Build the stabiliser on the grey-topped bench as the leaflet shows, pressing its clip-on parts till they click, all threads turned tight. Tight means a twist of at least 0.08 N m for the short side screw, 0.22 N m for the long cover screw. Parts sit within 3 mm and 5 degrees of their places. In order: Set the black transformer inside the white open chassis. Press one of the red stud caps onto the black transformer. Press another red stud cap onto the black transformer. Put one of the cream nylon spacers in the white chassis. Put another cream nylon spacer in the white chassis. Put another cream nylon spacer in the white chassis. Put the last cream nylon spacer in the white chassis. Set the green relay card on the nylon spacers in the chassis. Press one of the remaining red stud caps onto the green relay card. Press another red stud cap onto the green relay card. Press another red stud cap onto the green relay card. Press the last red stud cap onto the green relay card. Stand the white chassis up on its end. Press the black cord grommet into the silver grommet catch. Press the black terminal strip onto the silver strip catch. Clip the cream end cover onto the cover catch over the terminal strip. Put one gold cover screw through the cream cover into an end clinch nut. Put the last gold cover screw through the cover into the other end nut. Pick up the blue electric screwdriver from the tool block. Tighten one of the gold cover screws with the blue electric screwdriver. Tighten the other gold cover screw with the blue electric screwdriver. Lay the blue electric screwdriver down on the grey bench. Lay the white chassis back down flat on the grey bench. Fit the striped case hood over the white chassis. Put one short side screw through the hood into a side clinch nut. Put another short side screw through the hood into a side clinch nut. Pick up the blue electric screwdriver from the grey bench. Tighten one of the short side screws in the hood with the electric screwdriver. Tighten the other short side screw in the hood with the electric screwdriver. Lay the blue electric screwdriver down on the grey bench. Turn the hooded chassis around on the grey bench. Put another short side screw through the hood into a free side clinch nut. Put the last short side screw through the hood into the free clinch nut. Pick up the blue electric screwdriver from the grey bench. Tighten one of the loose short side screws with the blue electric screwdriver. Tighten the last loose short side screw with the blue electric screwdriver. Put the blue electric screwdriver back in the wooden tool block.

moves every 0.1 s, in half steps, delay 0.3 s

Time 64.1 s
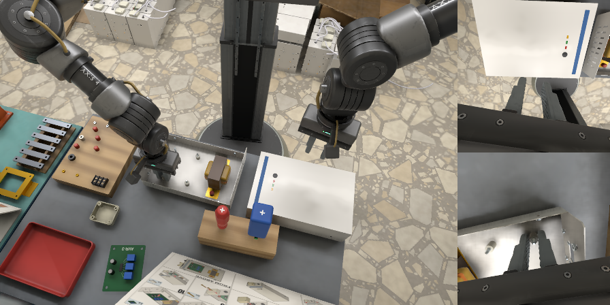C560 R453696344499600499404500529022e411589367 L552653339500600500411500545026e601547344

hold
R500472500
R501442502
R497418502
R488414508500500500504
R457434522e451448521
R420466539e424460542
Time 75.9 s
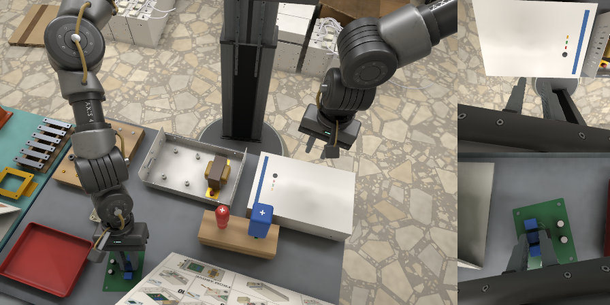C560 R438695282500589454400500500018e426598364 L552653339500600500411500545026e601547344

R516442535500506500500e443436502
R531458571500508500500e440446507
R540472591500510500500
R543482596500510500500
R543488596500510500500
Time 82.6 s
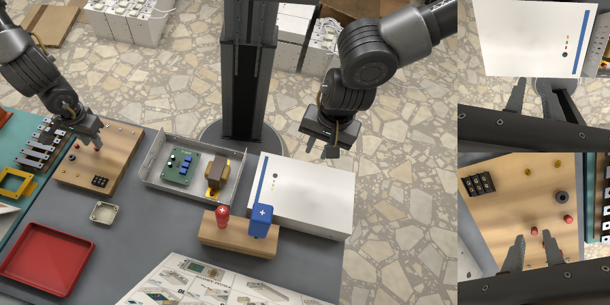C560 R402684364500600500404500529029e370576400 L552653339500600500411500545026e601547344

hold
R499512498
R499524498
R498526501
R500522500
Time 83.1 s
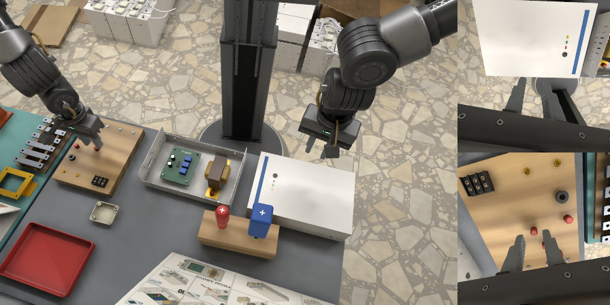C560 R402684364500600500404500529029e370576400 L552653339500600500411500545026e601547344

R500512500
hold
hold
R500500500500500500471
hold
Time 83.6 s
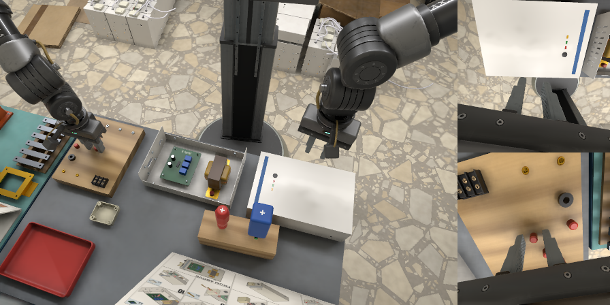C560 R402690364500600500404500529029e371579399 L552653339500600500411500545026e601547344

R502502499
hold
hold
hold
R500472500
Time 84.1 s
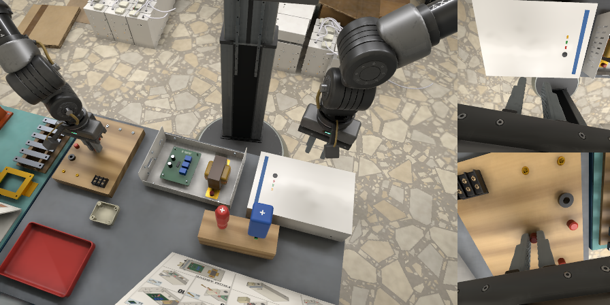C560 R402690364500600500404500529012e371579399 L552653339500600500411500545026e601547344

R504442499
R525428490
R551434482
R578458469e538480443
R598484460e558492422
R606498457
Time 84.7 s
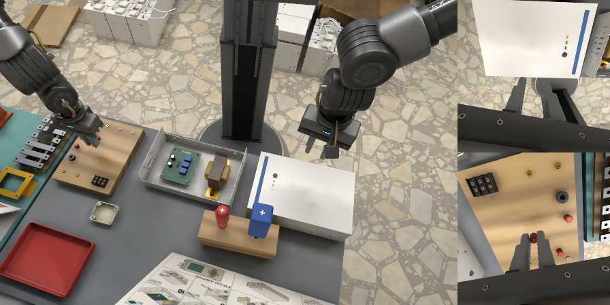C560 R404680363500600499404500529013e370574399 L551653339500600500411500545026e601547344

R606500457
R606500460
R606500460
R606500460
R605500458e589502442
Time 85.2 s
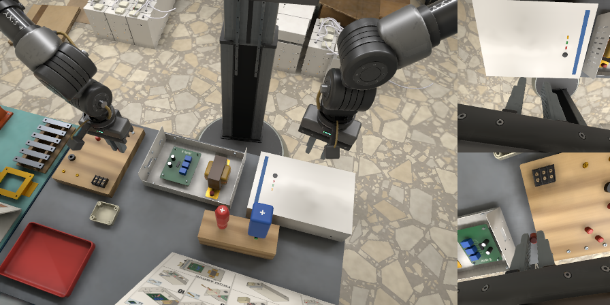C560 R428675354500600500404500529012e385573382 L552653339500600500411500545026e601547344

R605500458
R601504460
R587528468
R564554476
R530562487
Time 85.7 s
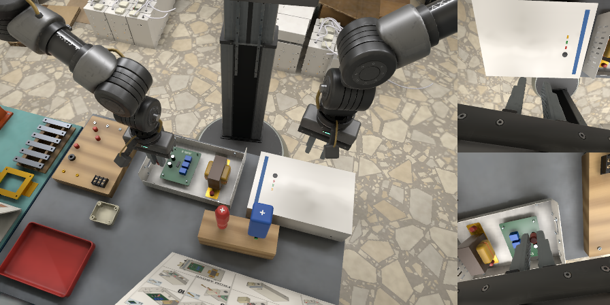C560 R456675343500600500404500529012e409575366 L552653339500600500411500545026e601547344

R508554494
R498532501
hold
R498500501
hold
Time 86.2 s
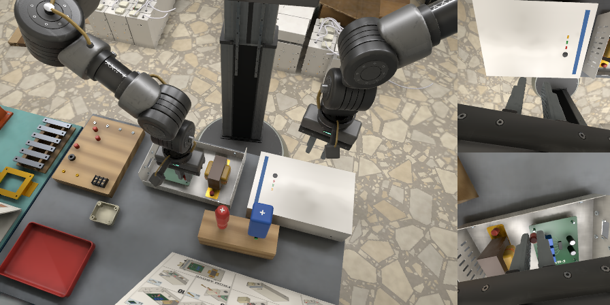C560 R470687338500600500404500529012e424585361 L552653339500600500411500545026e601547344

R500502500
R500508500
R498516501
R498518501
R500516500
